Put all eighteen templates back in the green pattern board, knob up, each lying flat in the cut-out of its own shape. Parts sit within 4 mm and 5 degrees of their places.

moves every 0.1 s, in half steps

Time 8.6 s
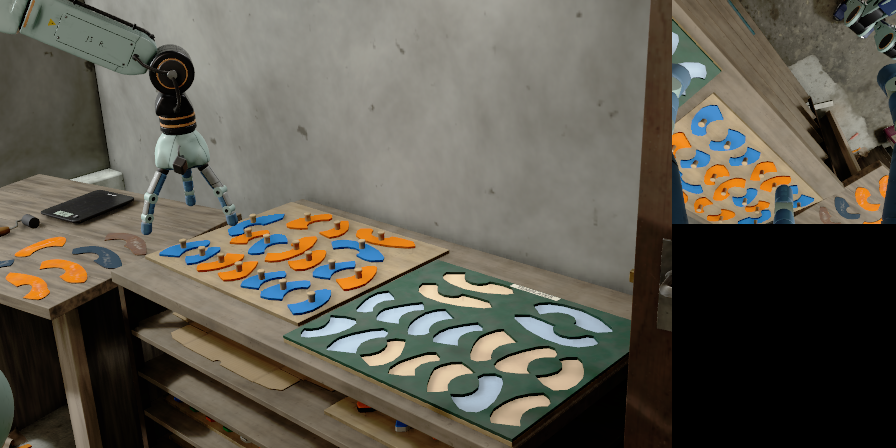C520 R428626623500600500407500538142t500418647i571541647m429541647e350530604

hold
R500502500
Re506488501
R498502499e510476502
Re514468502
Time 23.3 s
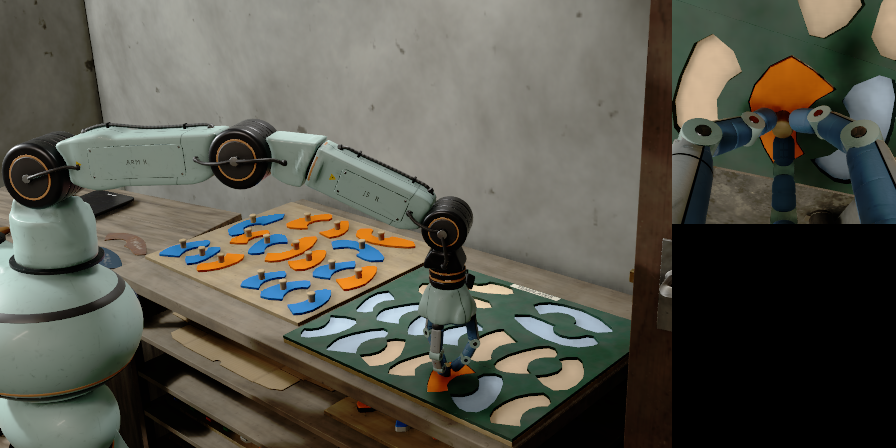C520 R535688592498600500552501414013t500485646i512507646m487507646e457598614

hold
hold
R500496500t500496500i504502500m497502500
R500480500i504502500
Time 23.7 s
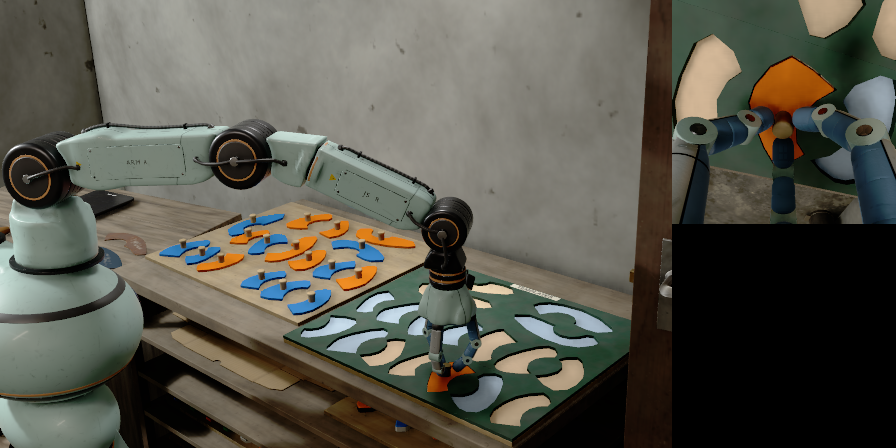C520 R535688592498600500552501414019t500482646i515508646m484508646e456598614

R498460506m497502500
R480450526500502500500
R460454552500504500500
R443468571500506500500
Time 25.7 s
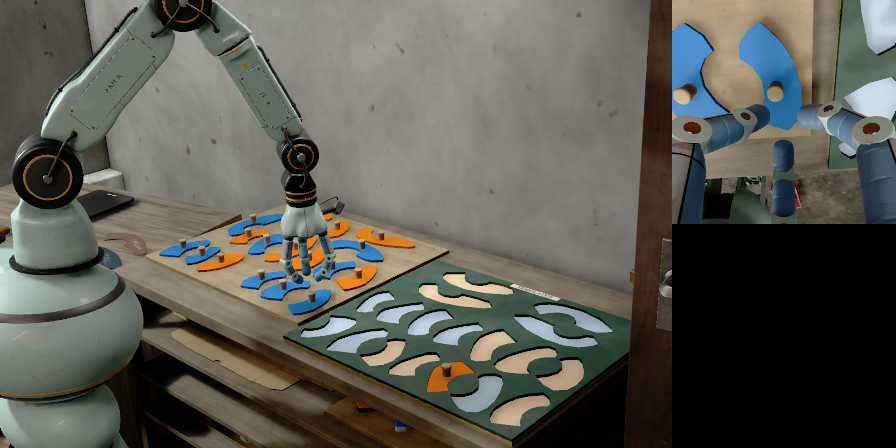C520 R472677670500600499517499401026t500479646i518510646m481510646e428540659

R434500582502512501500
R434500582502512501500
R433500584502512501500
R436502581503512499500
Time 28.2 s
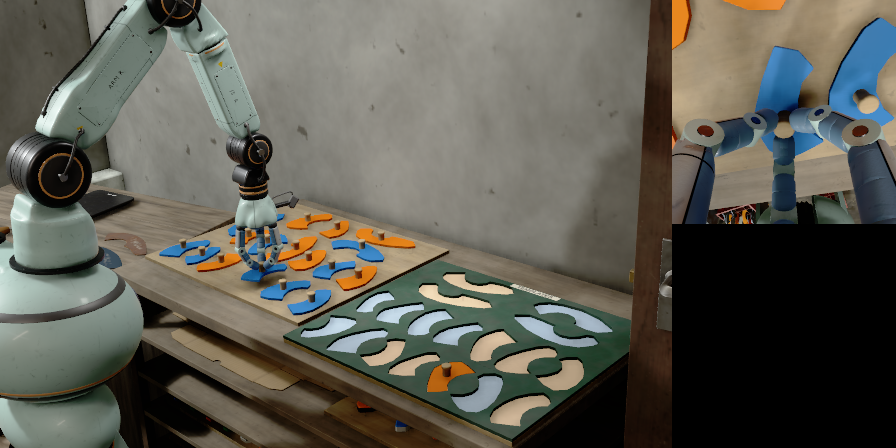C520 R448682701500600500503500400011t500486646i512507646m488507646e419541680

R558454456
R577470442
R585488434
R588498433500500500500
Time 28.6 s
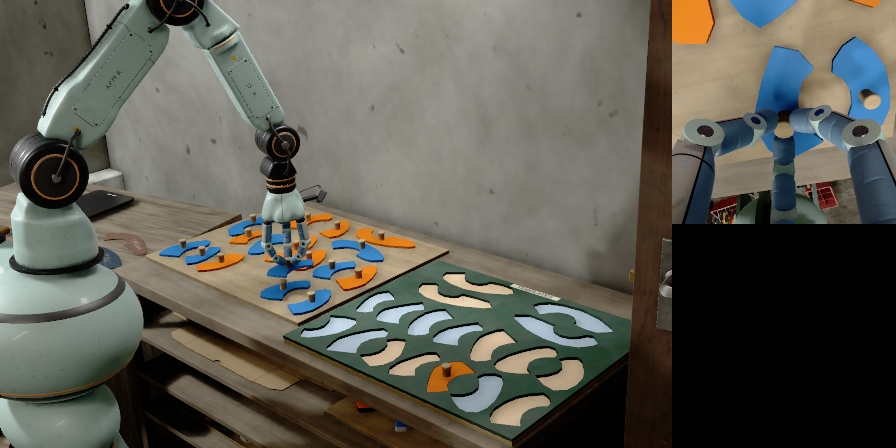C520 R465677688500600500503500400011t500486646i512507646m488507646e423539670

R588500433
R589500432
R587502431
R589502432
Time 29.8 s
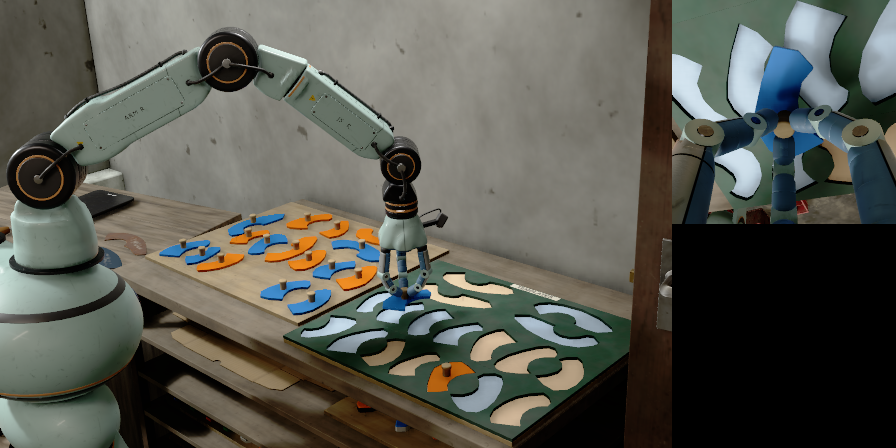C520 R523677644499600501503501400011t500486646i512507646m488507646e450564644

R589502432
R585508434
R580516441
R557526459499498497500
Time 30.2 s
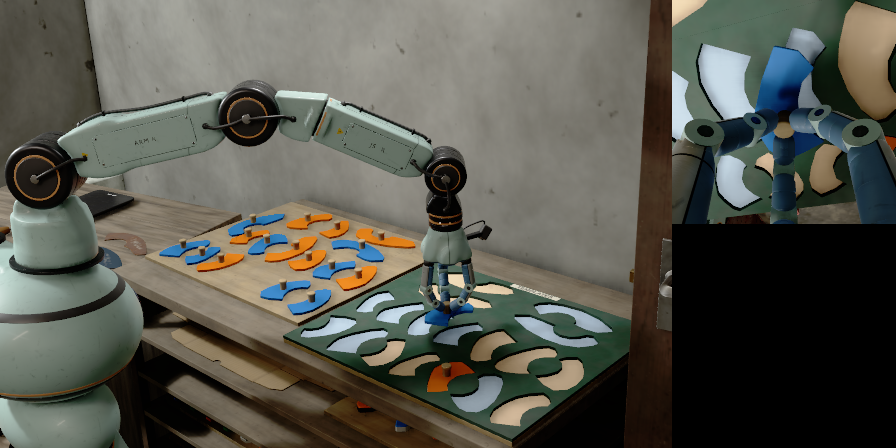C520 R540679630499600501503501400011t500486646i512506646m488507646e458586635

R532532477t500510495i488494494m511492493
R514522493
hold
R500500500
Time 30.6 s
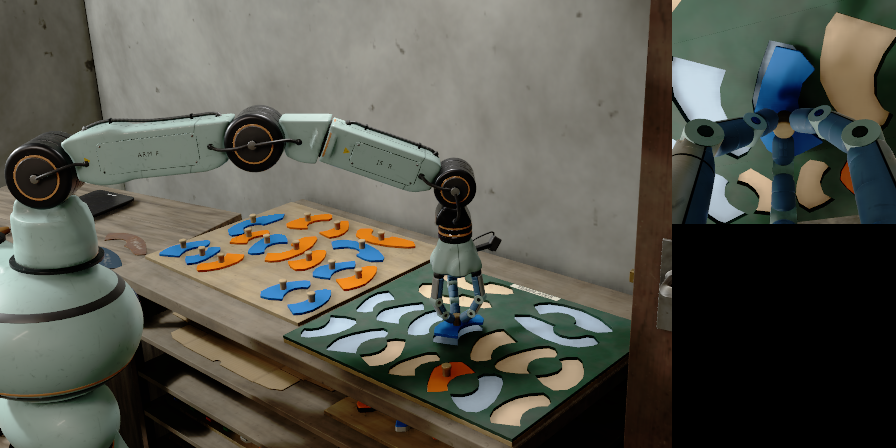C520 R543683629500600500504500400011t500486646i512507646m488506646e459597633

hold
hold
R500508504
R499516508502498501500
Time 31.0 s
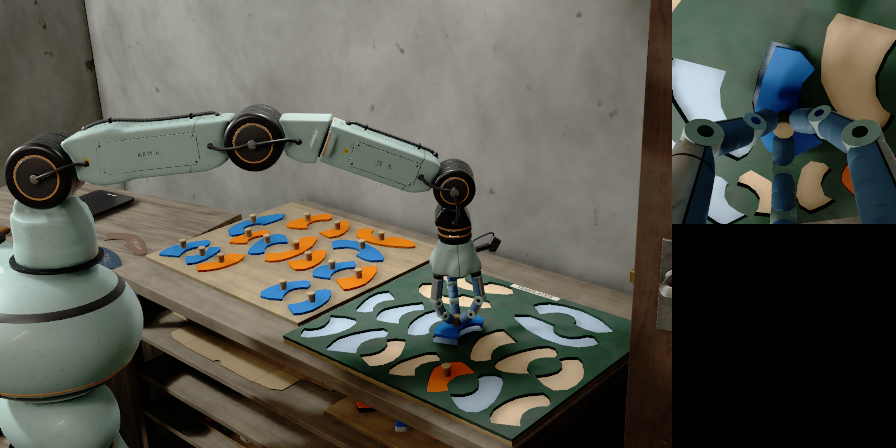C520 R543684629500600500504500400011t500486646i512507646m488506646e459597633

R498518506
R499518502
R500514500
R500512500
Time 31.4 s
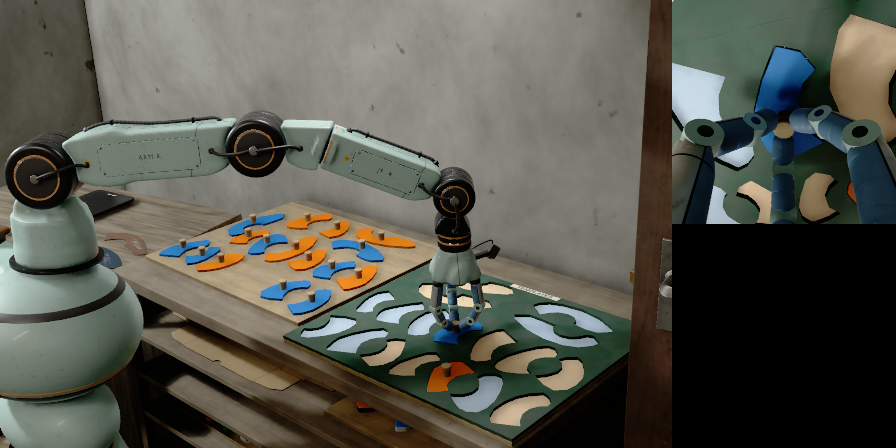C520 R542688629500600501505501400011t500486646i512507646m488506646e460600633

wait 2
R500502500
hold
Rt500507496i492495495m509495495
Rt500503499i497498499m503498499
Rt500499500i501501500m499500500
Rt500497500i503502500m497501500
Ri502501500
hold
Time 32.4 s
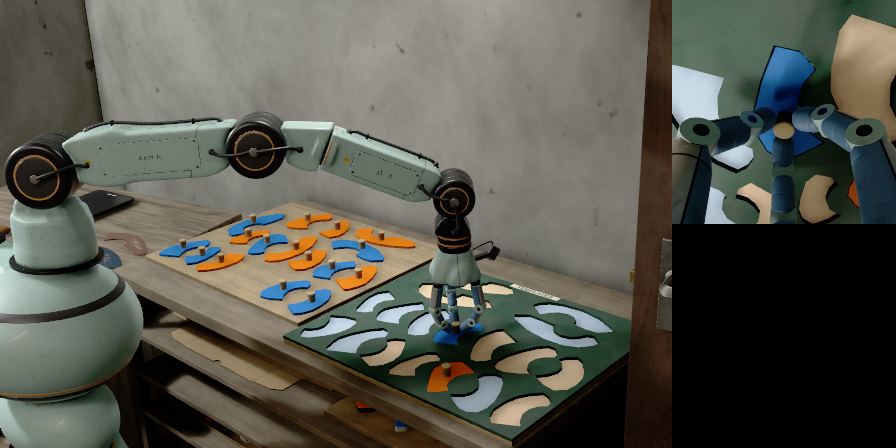C520 R542688629500600501505501400017t500484646i514508646m485507646e460600633

R500496500t500496500i503502500m497502500
R500476500m497503500
R498458506t500497500i503502500
R480450531t500498500
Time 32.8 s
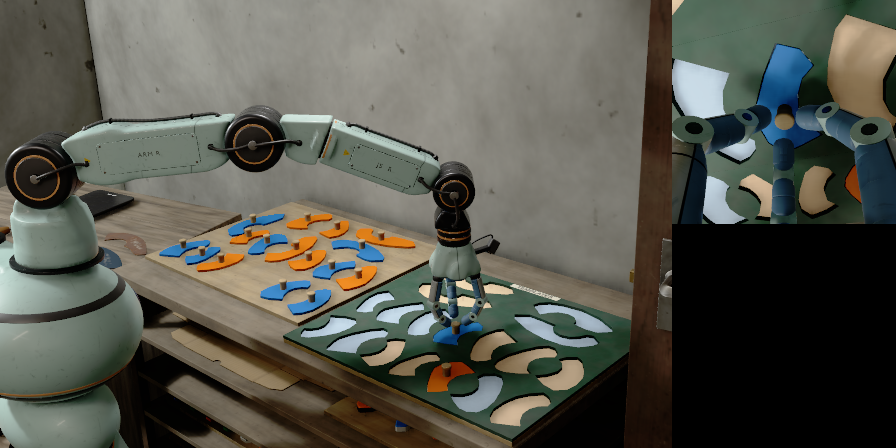C520 R542684630500600501505501400024t500480646i517510646m483510646e459596634

R459454561500502500500
R444470578500504500500
R437488586500506500500
R435496590499508502500
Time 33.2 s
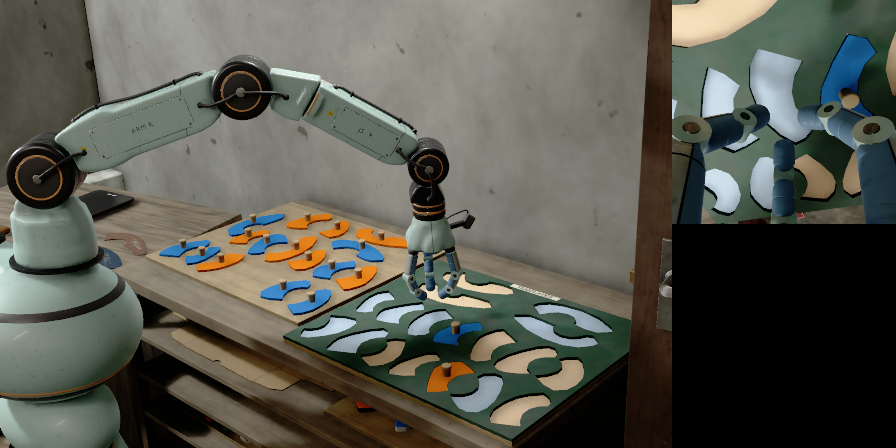C520 R531677645501600501502501400026t500479646i518510646m482510646e454574643

R435498590499510502500
R438500589499510502500
R437498590501510503500
R437498590502508501500
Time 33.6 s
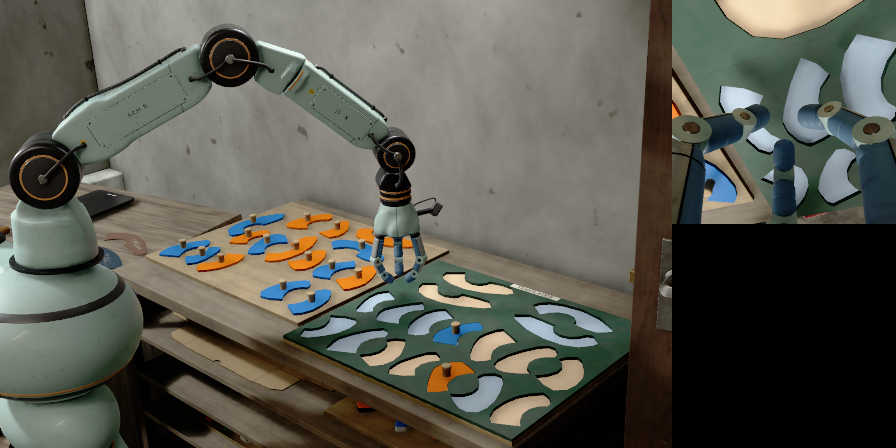C520 R517677665500600500494500400026t500479646i518510646m482510646e448563654

R434500591502508501500
R434500591499510502500
R437500590499510502500
R437500590502508501500
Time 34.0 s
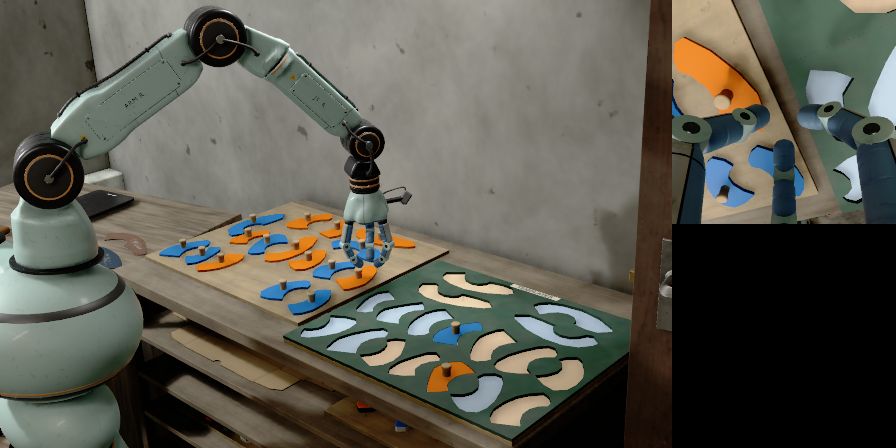C520 R505677682500600500488500401026t500479646i518510646m482510646e441557665

R435500590502508501500
R438502587499510502500
R442506584499508502500
R454510565502506501500
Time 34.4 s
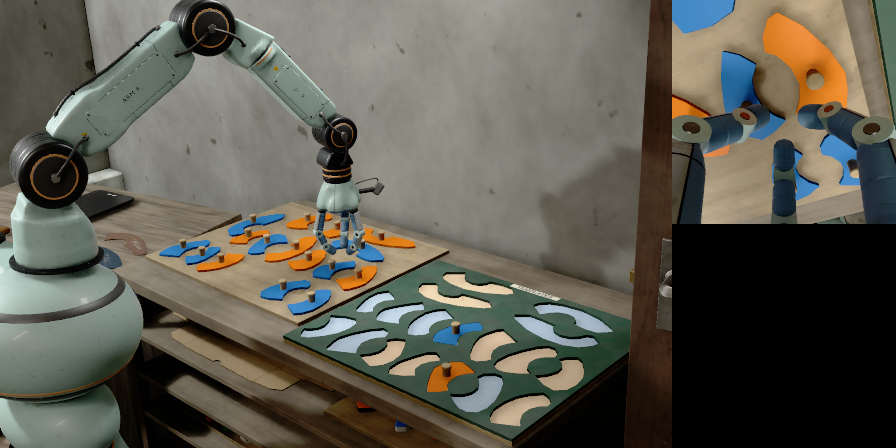C520 R489677704500600500481500402026t500479646i518510646m482510646e434554675

R468512545
R483510523
hold
R500500500
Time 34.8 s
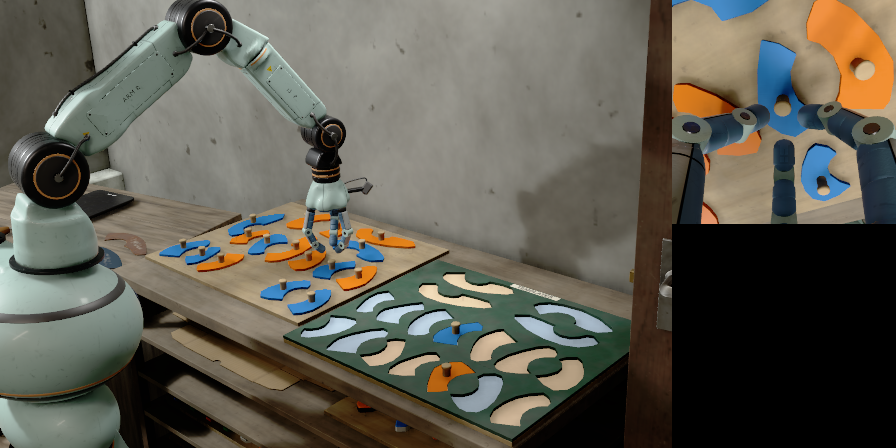C520 R485679710500600501480500402026t500479646i518510646m482510646e433555679

hold
R500504500
R499524502
R499542502498498499500t500504500i497498500m503498500
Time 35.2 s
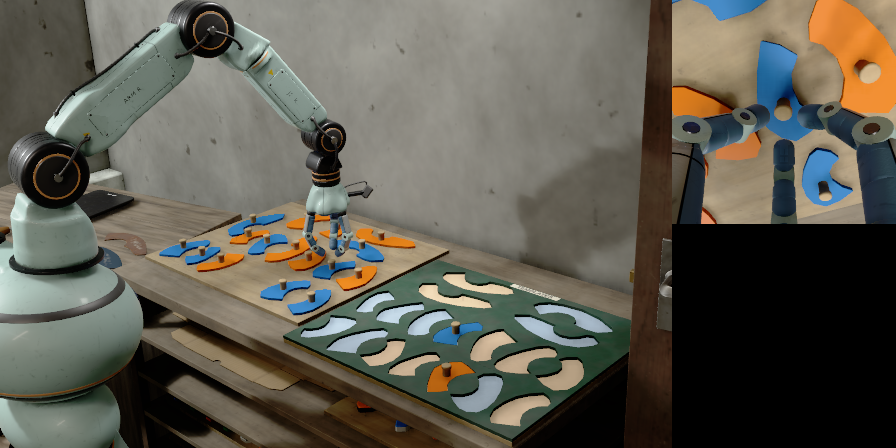C520 R485683710499600500480500402026t500479646i518510646m482510646e433556679

R499540502
R499528502t500504500i497498500m503498500
R498514499t500504500i497498500m504498500
R498506499t500504500i497498500
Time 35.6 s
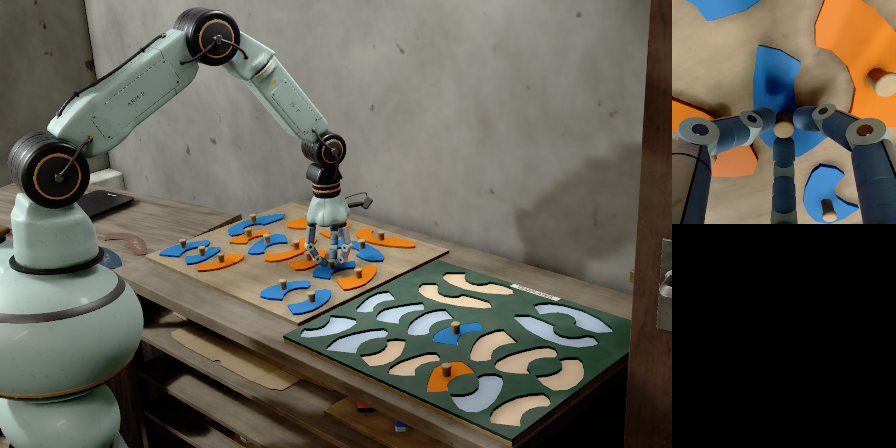C520 R485688710500600500481500402016t500484646i514508646m486508646e435560681

Rt500504500i496498500m504498500
Rt500499500i496498500m502499500
Rt500502499i497498498m503498498
Rt500506497i492495495m508495495
R500498500t500511495i488493492m513492492
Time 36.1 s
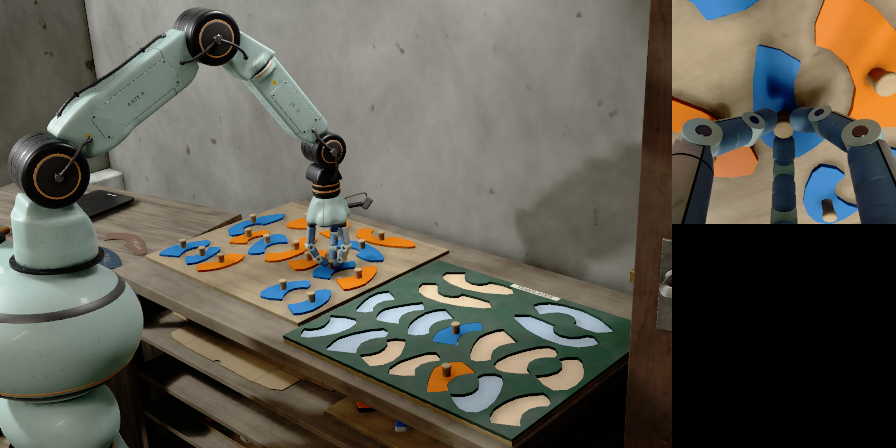C520 R485688710500600500481500402012t500486646i512507646m488507646e435560681

R500480500
R504462495
R516452472i489494494
R530452445
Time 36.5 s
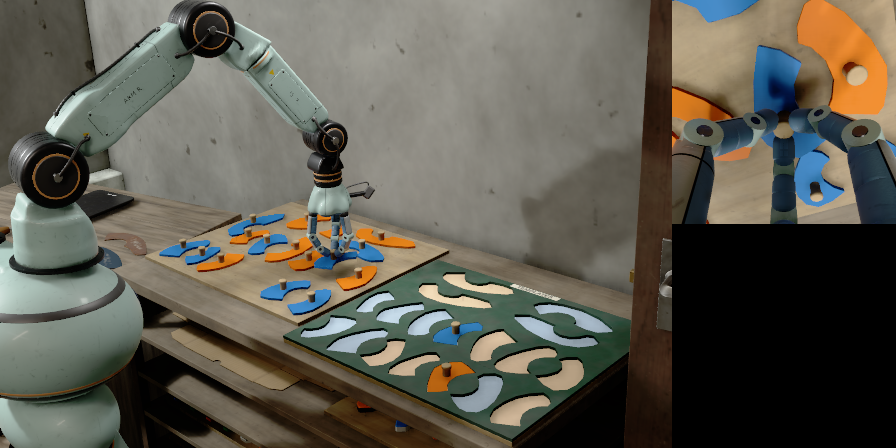C520 R487680706500600500481500402011t500486646i512506645m488507646e434556678

R543466425
R550484415
R551496413
R552500411
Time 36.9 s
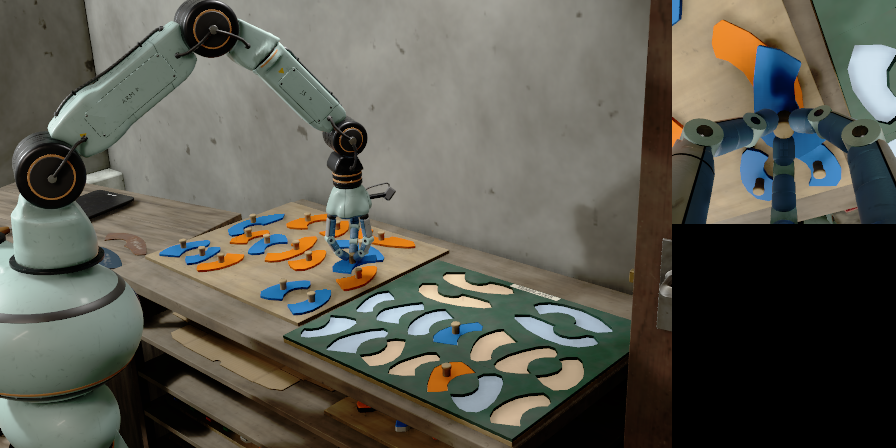C520 R498676688500600500481500402011t500486646i512506645m488507646e438554668

R552500409
R552500409
R552502411
R550502415
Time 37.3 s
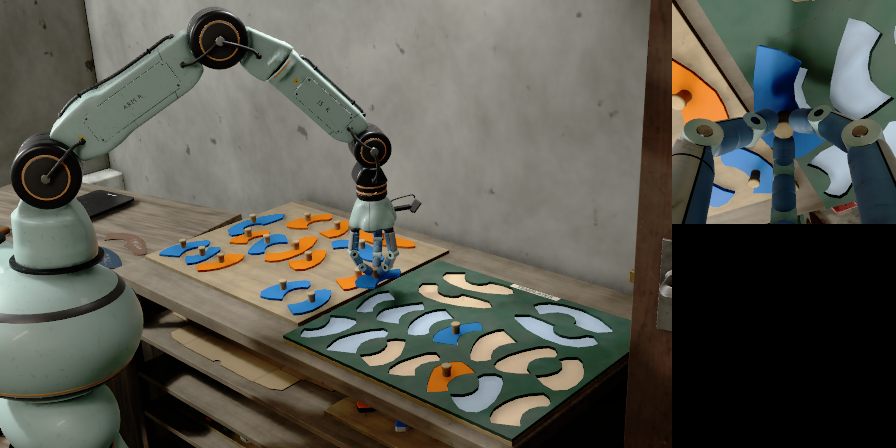C520 R509677669500600500481500402011t500486646i512506645m488507646e443557658

R547508416
R544516423
R529528447
R516532472
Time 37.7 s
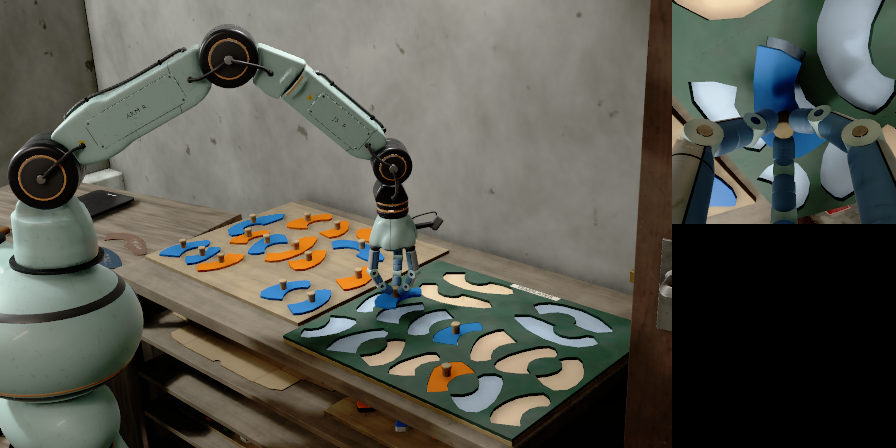C520 R517681655499600500481500402011t500486646i512506645m488507646e449564649

R507522490498498499500
hold
hold
hold
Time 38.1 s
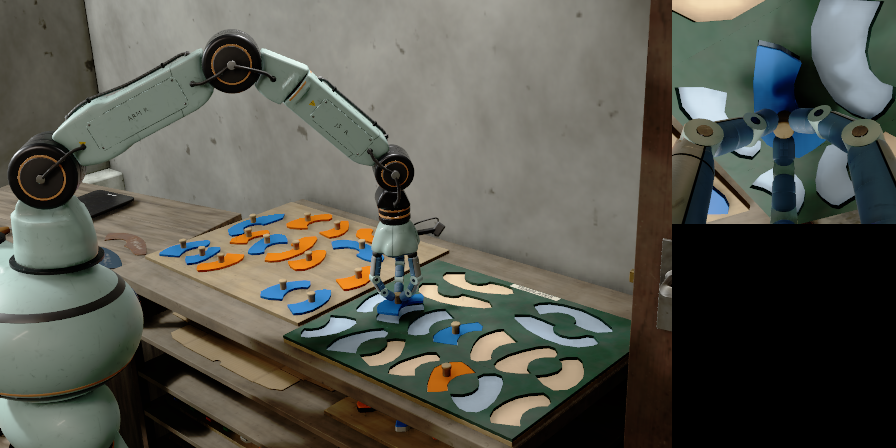C520 R517683654500600500482500402011t500486646i512506645m488507646e450566649

R499508502502502501500
R499516502504504502500
R497518501
R500516500
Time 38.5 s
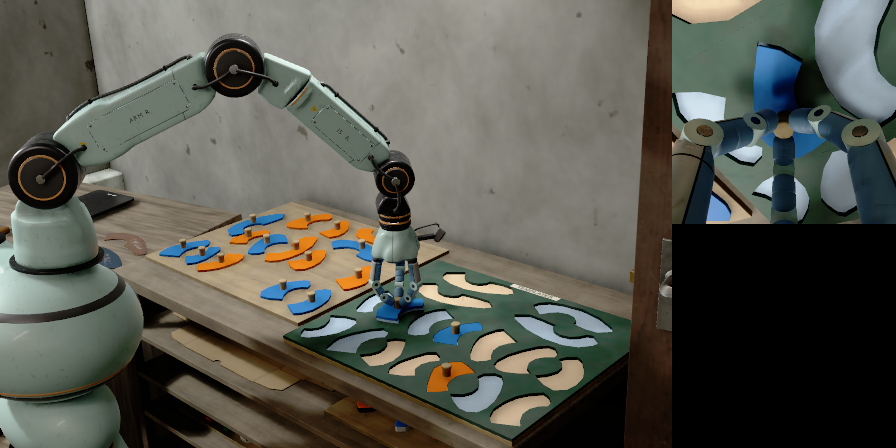C520 R517686654499600501480501402011t500486646i512506645m488507646e451568648

R500514500
R500512500
hold
hold
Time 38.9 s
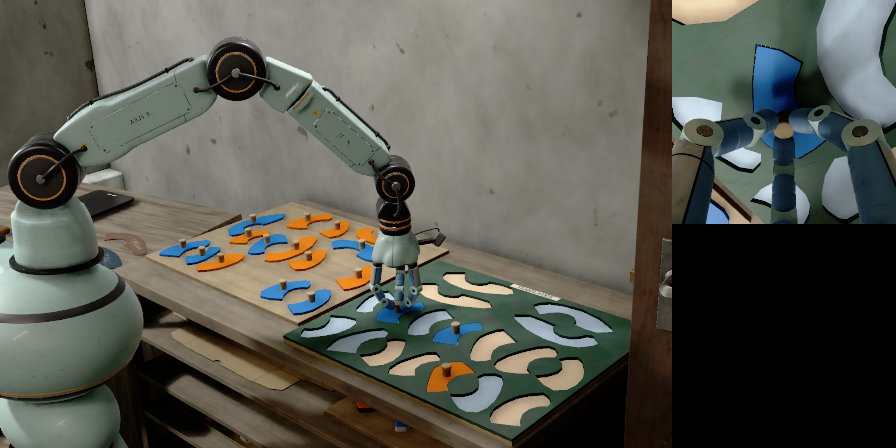C520 R517688654499600501480501402013t500485646i513507646m487507646e452570648

hold
Rt500507496i492496496m509494495
Rt500502499i497499499m503498499
Rt500499500i501500500m499501500
Rt500498500i502501500m498501500
R500502500t500498500
hold
R500498500t500497500i503502500m497502500
R499478502t500497500
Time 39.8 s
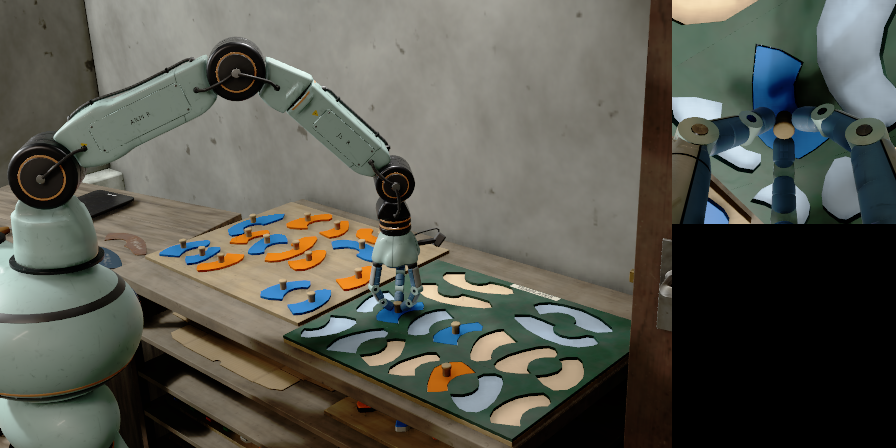C520 R517688654499600501480501402018t500483646i515508646m485508646e452570648

R495456507t500497500
R476448531t500498500i502501500m498501500
R454454561500498500500i502501501
R441472581500496500500t500499501
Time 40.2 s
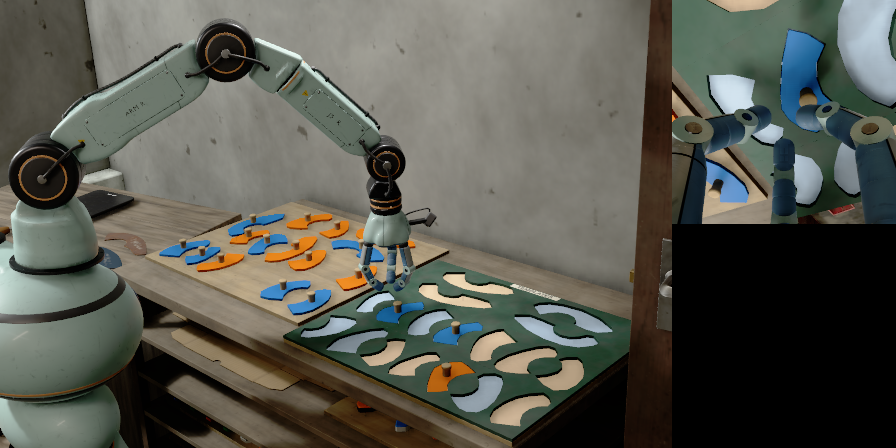C520 R512678661500600501480501402024t500480646i517510646m483510646e446560652

R436490588500496500500m499501501
R432498591499494502500t500499500
R432498591499492502500
R432498592500492500500
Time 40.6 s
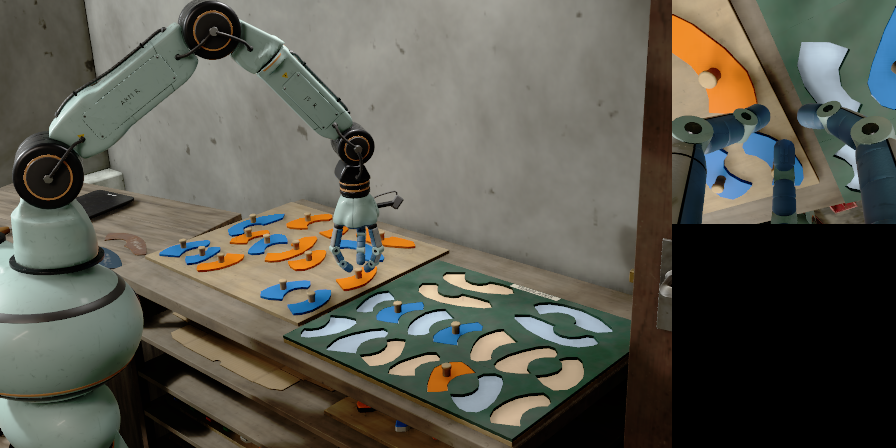C520 R498677680500600501485500401026t500479646i518510647m482511647e439553663

R432500591502494501500
R433502589502494501500
R434500591500494500500
R435498590499492502500
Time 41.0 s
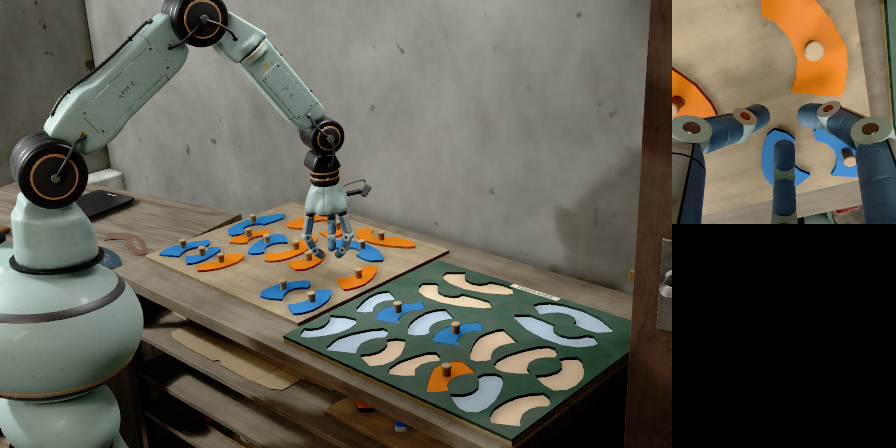C520 R485677697500600501489501401026t500479646i518510647m482511647e431549674

R432500591501492503500
R432500592502494501500
R432500591500494500500
R432500591500492500500
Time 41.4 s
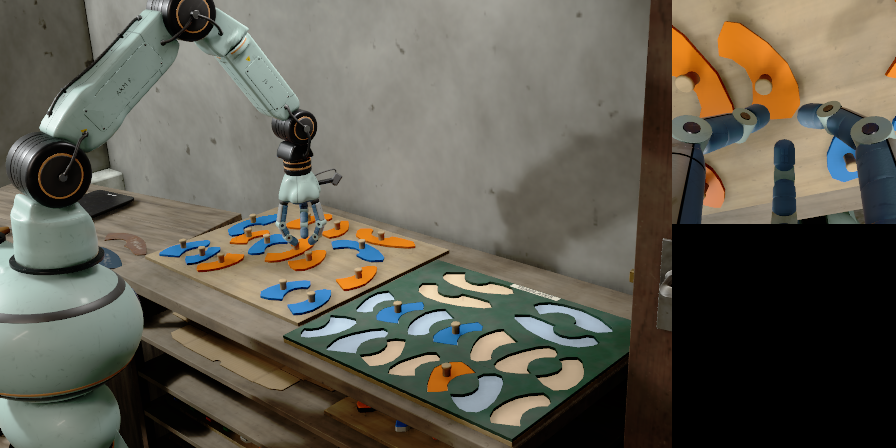C520 R468677720500600500495500400026t500479646i518510647m482511647e424549684

R435500590502492501500
R435500590502494501500
R432500591502494501500
R432500591499492502500
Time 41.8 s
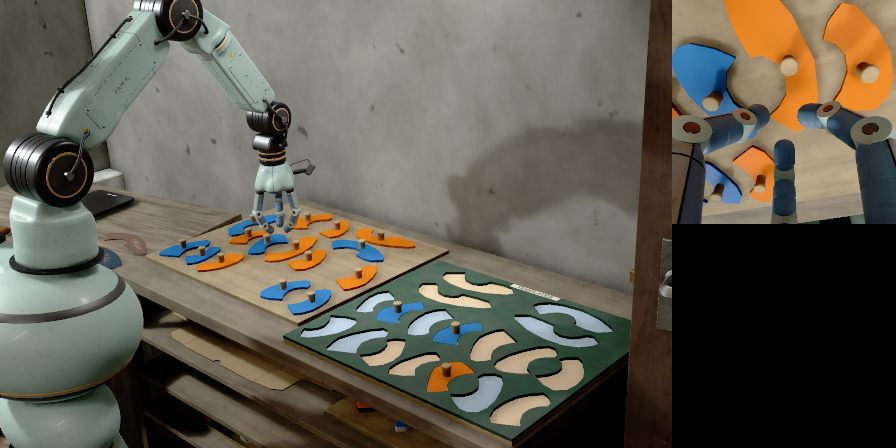C520 R453677740500600500500500400026t500479646i518510647m482511647e416550694

R433500589499492502500
R433502589502494501500
R437506584502494501500
R452510564
